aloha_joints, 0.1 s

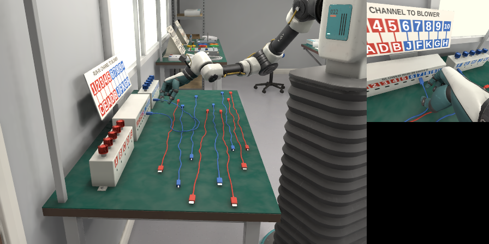R joints -6 44 102 9 -58 95, 472 -494 103, 48 20 -86, 39 -92 1, 11, tips 15 28 124, 15 65 126, 6 44 74, -10 40 66, -21 39 60. Torso joints 387. Base. Camera 1004 758 507, -41 -84 -35, -90 44 -1
[-0.099, 0.766, 1.780, 0.154, -1.014, 1.663, 0.12, 0.015, 0.028, 0.124, 0.015, 0.065, 0.126, 0.006, 0.044, 0.074, -0.010, 0.040, 0.066, -0.021, 0.039, 0.060, 0.387, 0.000, 0.000, 0.000]

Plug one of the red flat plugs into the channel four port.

[-0.091, 0.751, 1.810, 0.255, -0.954, 1.488, 0.12, 0.015, 0.028, 0.124, 0.015, 0.065, 0.126, 0.006, 0.044, 0.074, -0.010, 0.040, 0.066, -0.021, 0.039, 0.060, 0.387, 0.000, 0.000, 0.001]
